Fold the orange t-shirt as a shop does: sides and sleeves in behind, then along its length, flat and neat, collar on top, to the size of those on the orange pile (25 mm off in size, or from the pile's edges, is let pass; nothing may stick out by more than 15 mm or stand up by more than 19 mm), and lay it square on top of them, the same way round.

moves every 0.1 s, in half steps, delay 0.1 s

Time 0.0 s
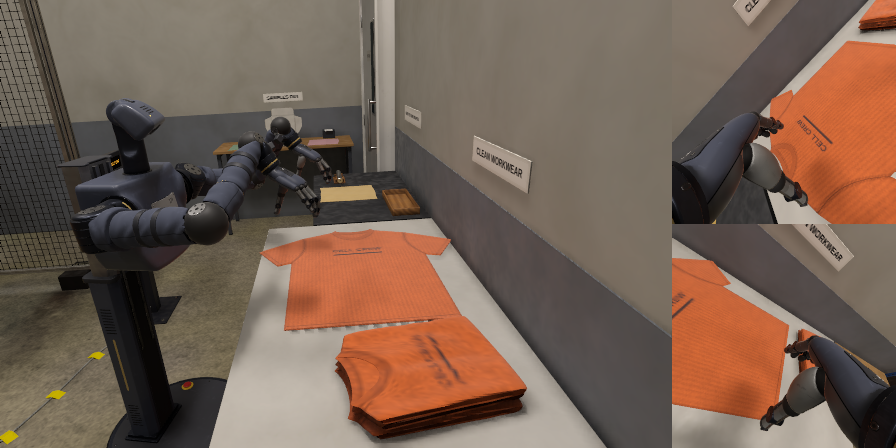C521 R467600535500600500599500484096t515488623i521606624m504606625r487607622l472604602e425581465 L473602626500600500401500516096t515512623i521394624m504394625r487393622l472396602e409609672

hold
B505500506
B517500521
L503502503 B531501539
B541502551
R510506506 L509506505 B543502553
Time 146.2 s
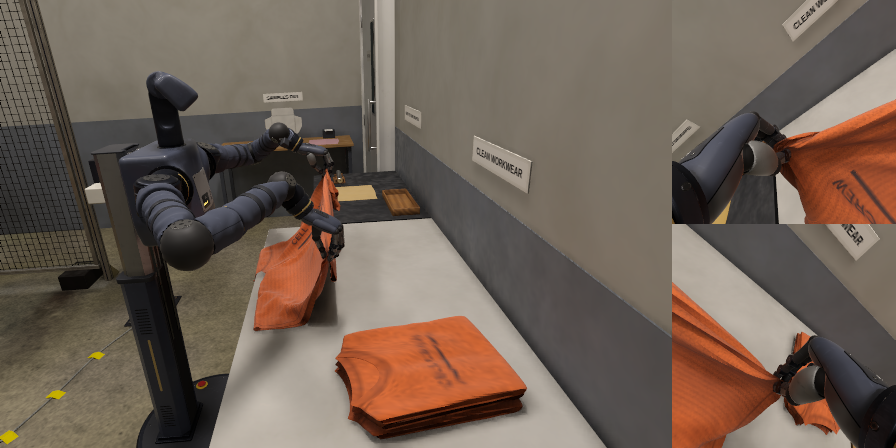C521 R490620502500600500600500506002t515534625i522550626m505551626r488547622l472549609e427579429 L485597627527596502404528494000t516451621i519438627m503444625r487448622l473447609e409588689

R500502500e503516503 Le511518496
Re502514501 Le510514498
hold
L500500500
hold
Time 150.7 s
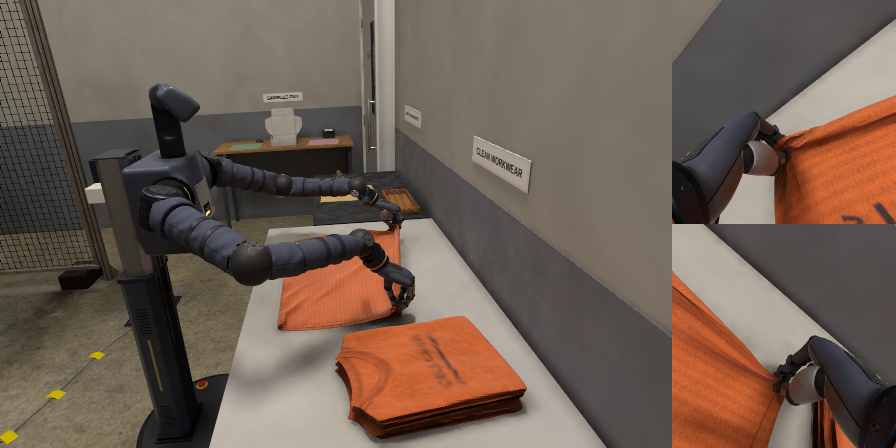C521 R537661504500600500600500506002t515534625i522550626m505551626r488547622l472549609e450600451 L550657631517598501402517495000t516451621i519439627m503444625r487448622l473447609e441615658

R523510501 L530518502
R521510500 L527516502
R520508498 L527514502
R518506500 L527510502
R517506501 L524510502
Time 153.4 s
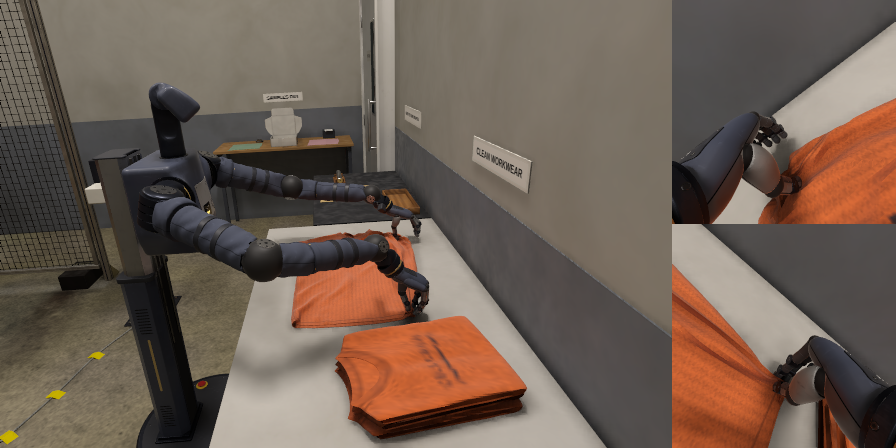C521 R546665504500600500600500506002t515534625i522550626m505551626r488547622l472549609e455602459 L562664632517598501402517494063t515494624i521415626m504416625r487415621l472414609e451613641

L499478502t500497500
L499470502500502503500
L498464506499502504500
L497460510499500504500
L490460518500500506500
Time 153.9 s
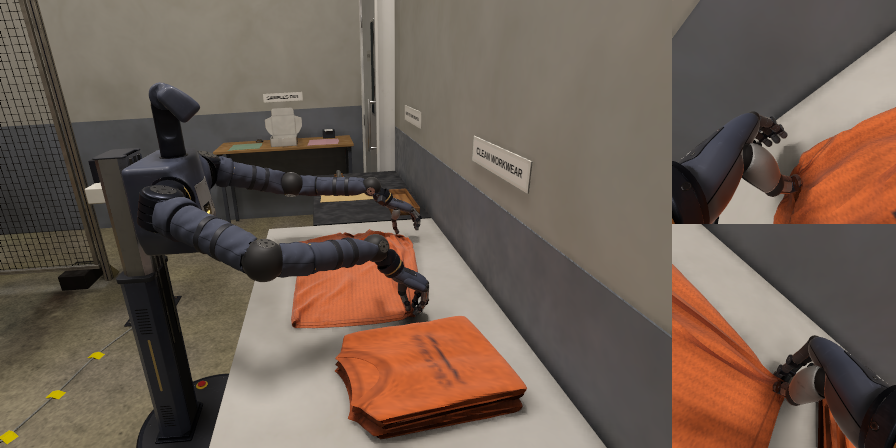C521 R546665504500600500600500506002t515534625i522550626m505551626r488547622l472549609e455602459 L562658633516599501401516495061t515492624i521415626m504416625r487415621l472414609e451610644

L487460528499500507500
L479462543499500507500
L473468551499500507500
L472474555499500507500
L472480555499500507500
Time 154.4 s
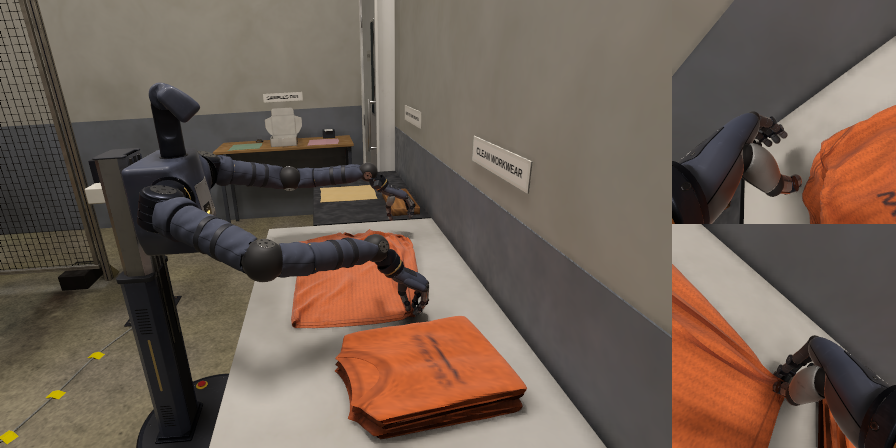C521 R546665504500600500600500506002t515534625i522550626m505551626r488547622l472549609e455602459 L556647644509600500401509495061t515491624i521415626m504416625r487415621l472414609e449606651

L473486551501500508500
L474490549501500508500
L475492545499500507500
L476494540499500504500
L482498534499500504500
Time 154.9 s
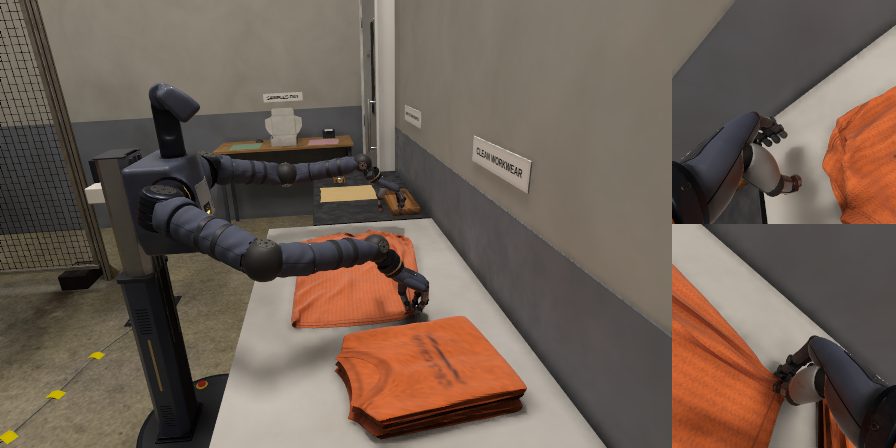C521 R546665504500600500600500506002t515534625i522550626m505551626r488547622l472549609e455602459 L549644657503600500400503495061t515491624i521415626m504416625r487415621l472414609e444604659

L485500527
L491498514500500503500
L497500503e500492503
hold
hold
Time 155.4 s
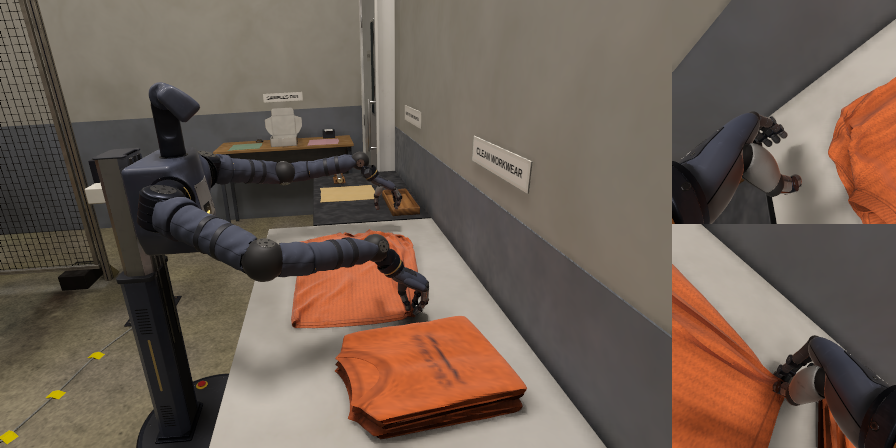C521 R546665504500600500600500506002t515534625i522550626m505551626r488547622l472549609e455602459 L546644662500600500400500495061t515491624i521415626m504416625r487415621l472414609e442603662

L501504490t500495500i500504500m500504500r500504500l500504500
L501508480t500494500i500505500m500505500r500505500l500505500
L502514473m500505500r500505500l500505500
L505518470t500500501i500501500m500501500r500504500l500503500
L504522467t500493500i500504500m500502500
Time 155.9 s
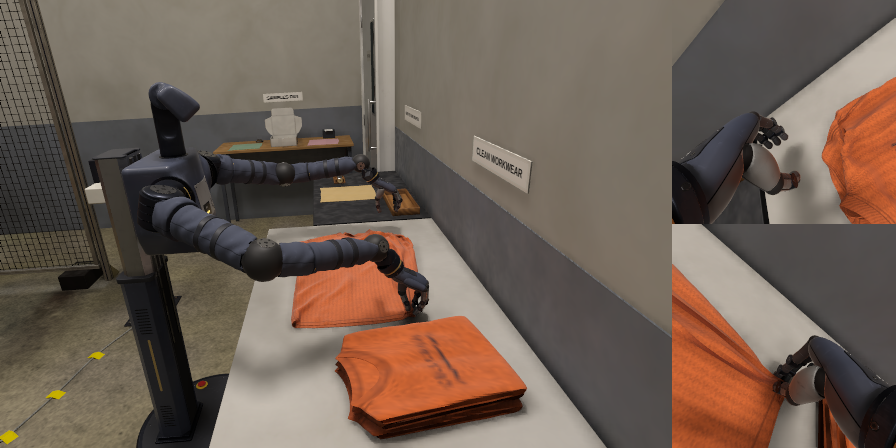C521 R546665504500600500600500506002t515534625i522550626m505551626r488547622l472549609e455602459 L546646658500600500400500495051t515486624i521420626m504421625r487420621l472419609e442604661

L503526469t500497500i500503500
L502530470t501491499i500505500m500503500
L502532470t500501500i500501500m500501500
L502536473
L502538479i500499500
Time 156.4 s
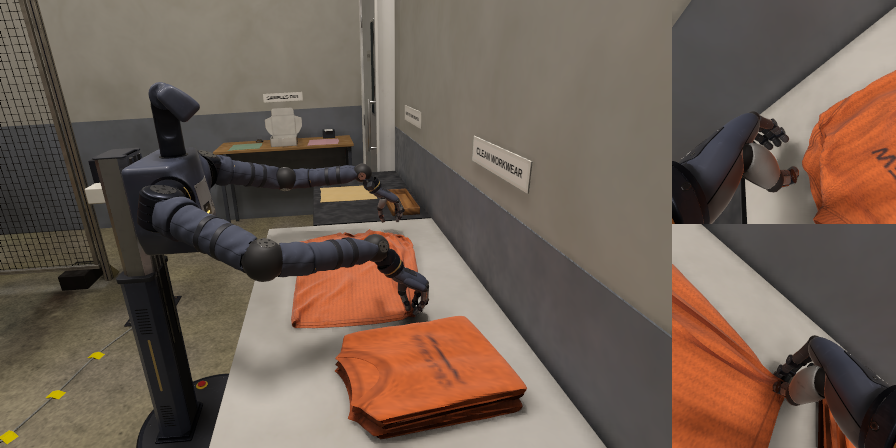C521 R546665504500600500600500506002t515534625i522550626m505551626r488547622l472549609e455602459 L547653650500600500400500495041t515480624i521424626m504423625r487422621l472420609e443608658

L502538486
L501536493
L500528497
L498522499
hold
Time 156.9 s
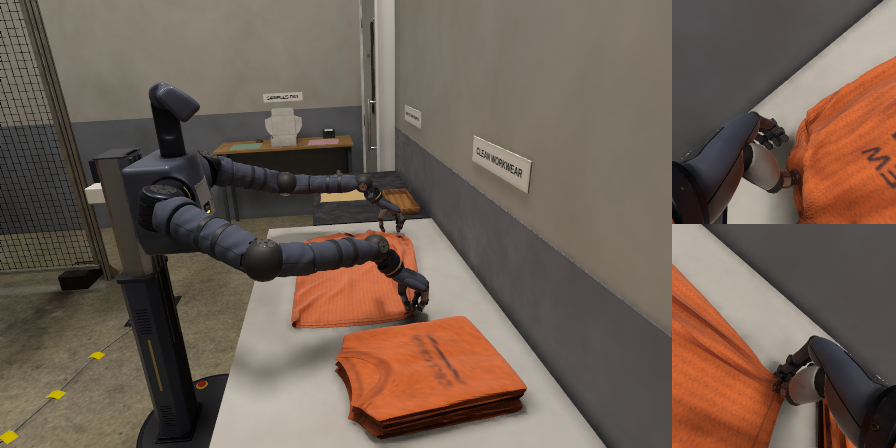C521 R546665504500600500600500506002t515534625i522550626m505551626r488547622l472549609e455602459 L548663646500600500400500495045t515483624i521423626m504423625r487422621l472420609e444612655

L500504500
hold
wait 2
L500504500
L500508500
L500510500
